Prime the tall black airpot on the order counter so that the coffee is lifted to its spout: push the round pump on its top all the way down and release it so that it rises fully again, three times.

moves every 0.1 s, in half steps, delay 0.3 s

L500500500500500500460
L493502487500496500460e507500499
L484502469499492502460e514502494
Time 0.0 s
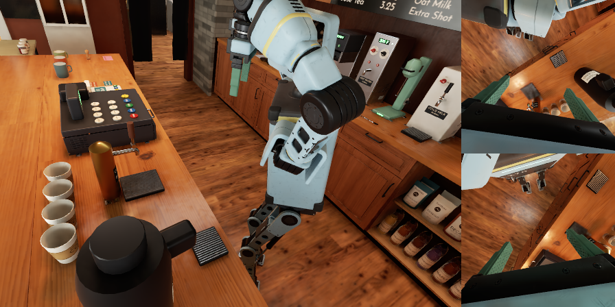C537 R515565489500600500473500404110e556547542 L515564413500600500472500404110e559548363

L471504447500486504460e515508488
L460506425499478506460e515512481
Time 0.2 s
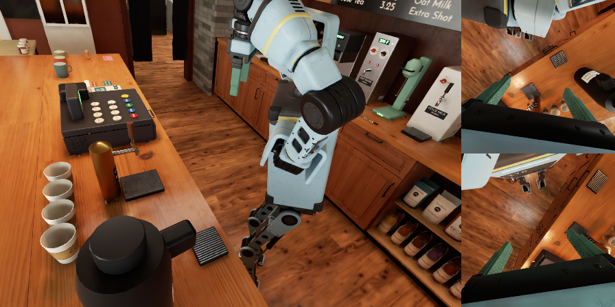C537 R515565489500600500473500404110e556547542 L515564412500600500473500404099e559548363

L453510412499474506460e508516477
L452508410498474508460e504518475
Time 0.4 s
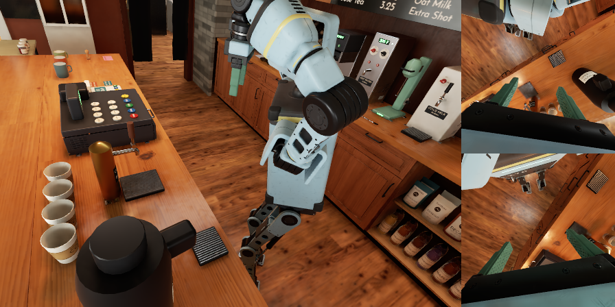C537 R515565489500600500473500404110e556547542 L512564408499600500477499403070e560548363

L452512410496476507466e496520478
L453510412496476507500e491520477
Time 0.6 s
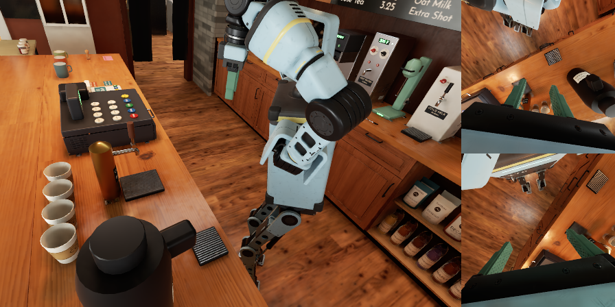C537 R515565489500600500473500404110e556547542 L508565399497600499486499401041e562550361

L452512411496474507500e489518478
L452512410498474508500
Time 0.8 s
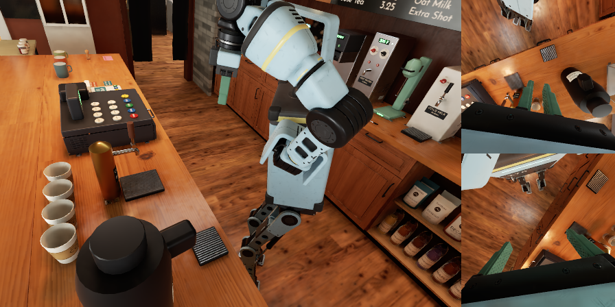C537 R515565489500600500473500404110e556547542 L504566392495600499493498400020e562552358

L452514410498474508500
L452516411496474507500
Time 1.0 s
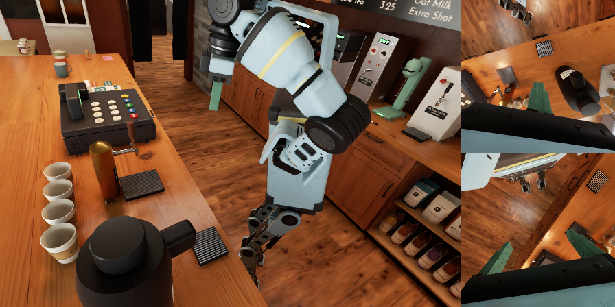C537 R515565489500600500473500404110e556548542 L498567380492600497505497400000e561554355

L452518411496474507500
L452518411498474508500
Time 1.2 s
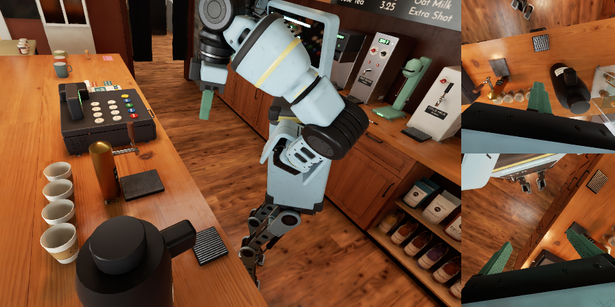C537 R515565489500600500473500404110e557547542 L493569370490599496515497401000e560556353

L453520412498474508500
L453522412496474507500
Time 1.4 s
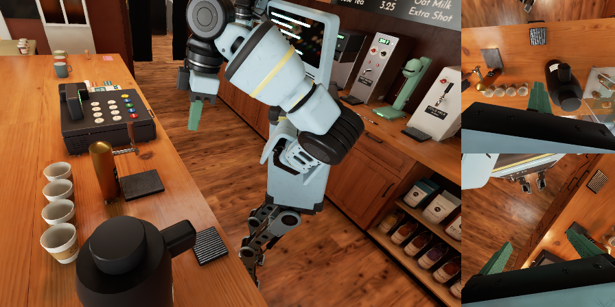C537 R515565489500600500473500404110e556547542 L488571360488599494524497403000e558558351

L453524412496476507500
L452526411498476508500
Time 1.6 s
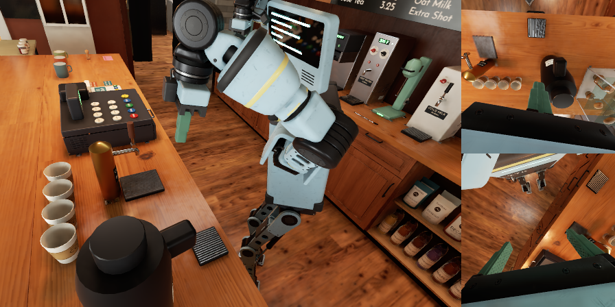C537 R515565489500600500473500404110e556547542 L483573350486599492534497406000e555560350

L453528412498474508500
L453532412496474507500
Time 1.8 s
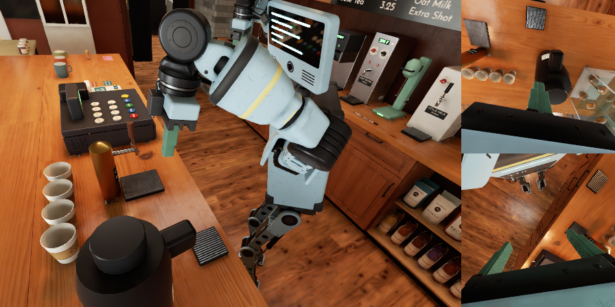C537 R515565489500600500473500404110e557547542 L478575341485598490543497410000e553561349

L458532421496476507500
L463528433497478505500
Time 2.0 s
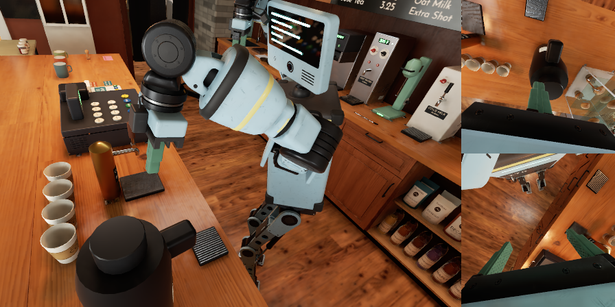C537 R515565489500600500473500404110e557547542 L473578331483598488551498414000e549563348

L470524446497484505500
L477520461497488505500
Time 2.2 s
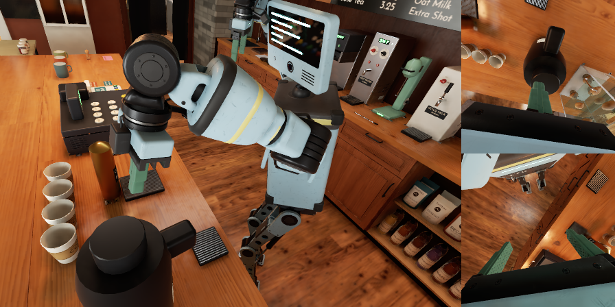C537 R515565489500600500473500404110e557547542 L468582322483597486559499419000e544564348

L487512477498492504500
hold
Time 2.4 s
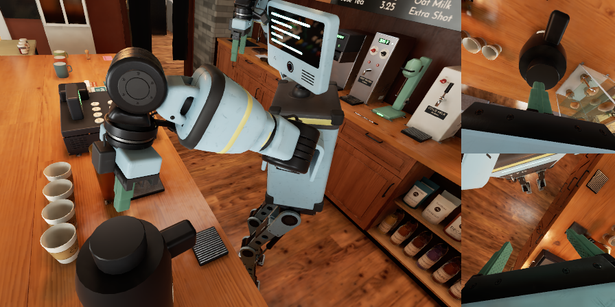C537 R515565489500600500473500404110e557547542 L465585315482597484565499424000e539566349

L498500499
hold
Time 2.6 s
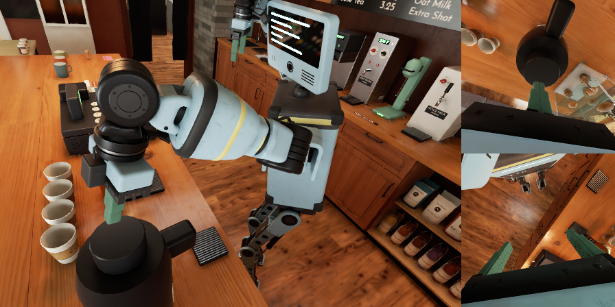C537 R515565489500600500473500404110e557547542 L463587311481597482568500427000e537567349

hold
L501510498
L503526495
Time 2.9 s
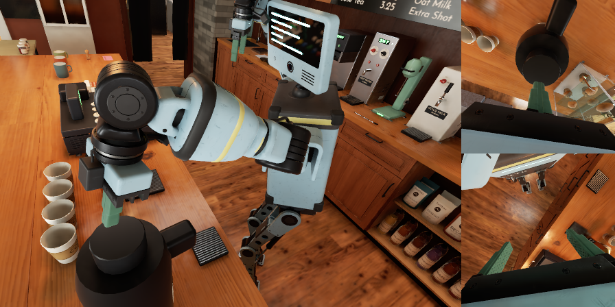C537 R515565489500600500473500404110e557547542 L463587311481597482569500427000e536568349

L503542495
L503554495
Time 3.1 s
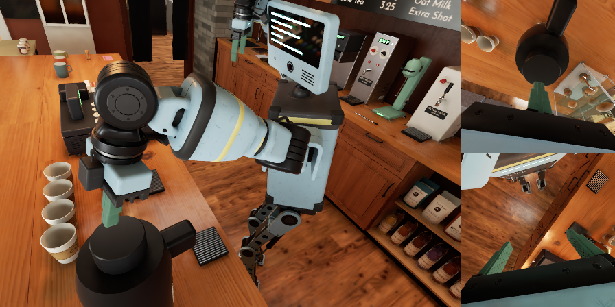C537 R515565489500600500473500404110e556547542 L463587311481597482569500427000e536568349

L502558496
L500558500502500501500
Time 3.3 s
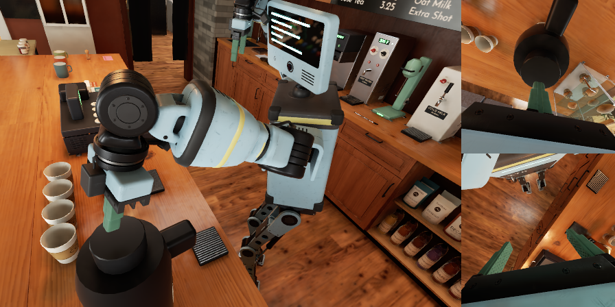C537 R515565489500600500473500404110e556547542 L463591310481597482569499427000e538569348

L500550500
L500540500
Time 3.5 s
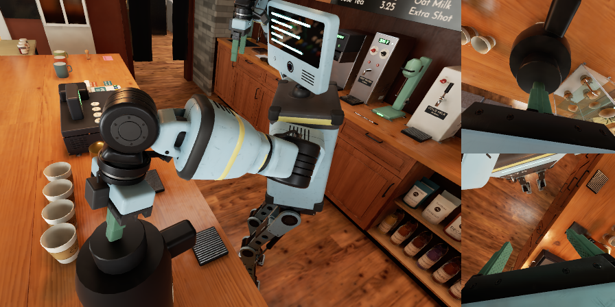C537 R515565489500600500473500404110e556547542 L463597309481596482568500427000e540572344

L500532500
L500528500
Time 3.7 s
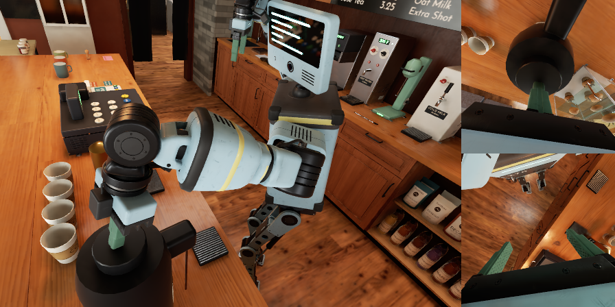C537 R515565489500600500473500404110e557547542 L463602309480596482568500427000e543574341

L500526500
L500528500
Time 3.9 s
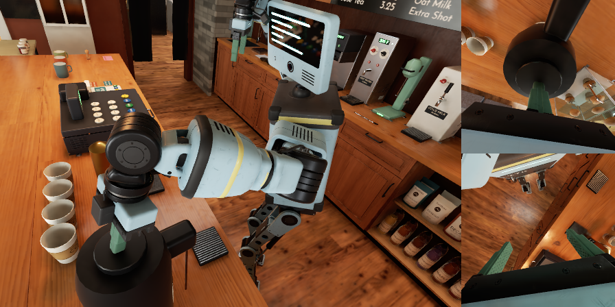C537 R515565489500600500473500404110e556547542 L463605310480596482568500427000e544576340

L500532500
hold
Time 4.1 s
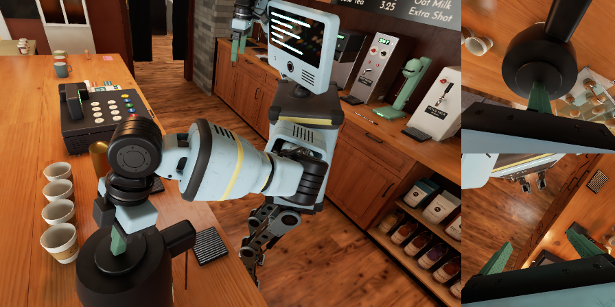C537 R515565489500600500473500404110e556547542 L463606310480596482569500427000e545577339

hold
L500528500
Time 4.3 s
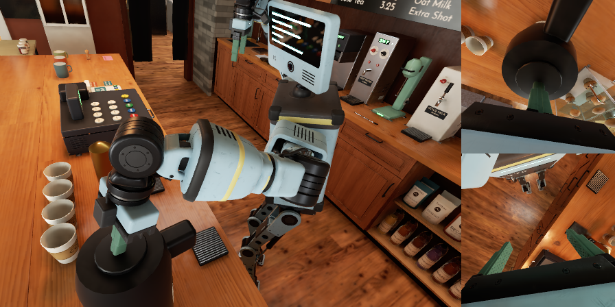C537 R515565489500600500473500404110e556547542 L463606310479596481569501427000e545578339

L500504500
L500476500
L500446500
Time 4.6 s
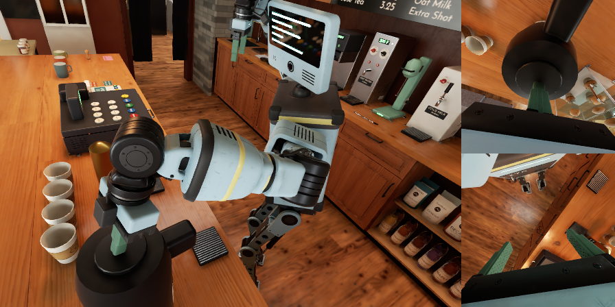C537 R515565489500600500473500404110e556547542 L463606310479596481569501427000e545578339

L498436499
L498452499
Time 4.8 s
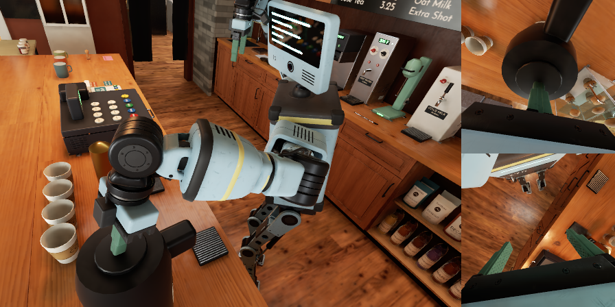C537 R515565489500600500473500404110e556547542 L463606310480596481568500427000e544577339

L500474500
L500504500
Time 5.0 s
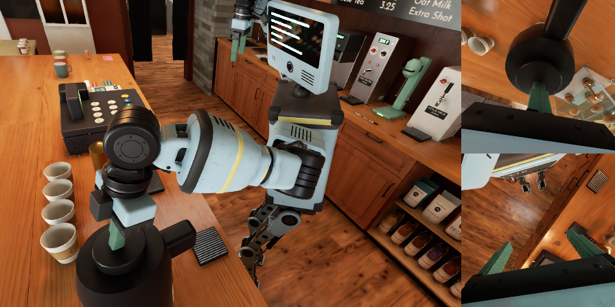C537 R515565489500600500473500404110e556547542 L463600310481596482568500427000e542574342

L500530500
L501548498
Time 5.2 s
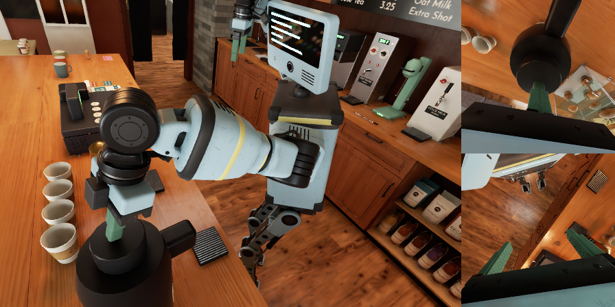C537 R515565489500600500473500404110e557547542 L463595309481597482569500427000e540571345

L501554498
L500550500
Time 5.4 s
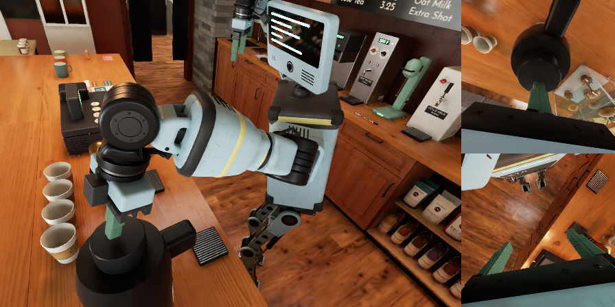C537 R515565489500600500473500404110e557547542 L463594310481597482568500427000e540571345

L500542500
L500534500
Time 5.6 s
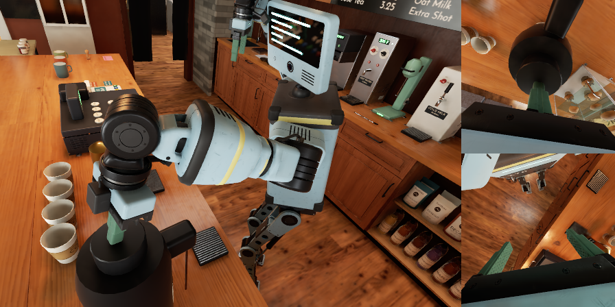C537 R515565489500600500473500404110e557547542 L463599310480596482568500427000e542573342

L500528500
L500524500
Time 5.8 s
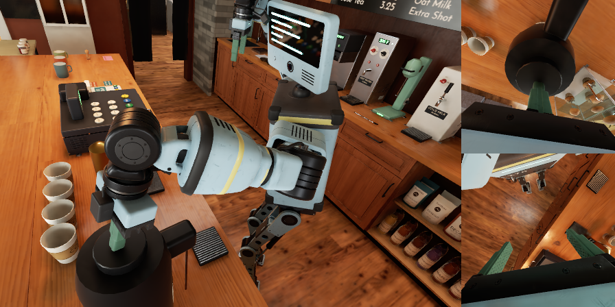C537 R515565489500600500473500404110e557547542 L463604310480596482568500427000e544576340

hold
L500502500
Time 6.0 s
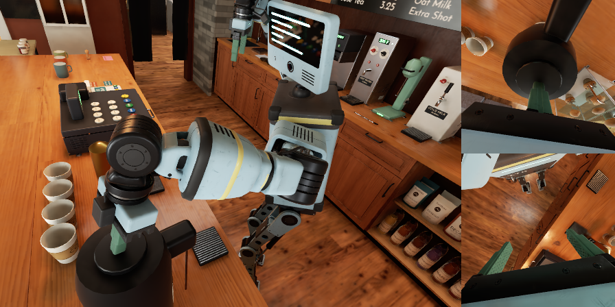C537 R515565489500600500473500404110e557547542 L463606310480596482568500427000e545577339

L500476500
L499448497
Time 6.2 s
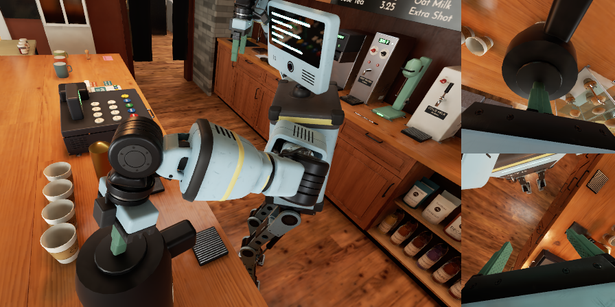C537 R515565489500600500473500404110e557547542 L463606310479596481568501427000e545577339

L498438499
L498452499
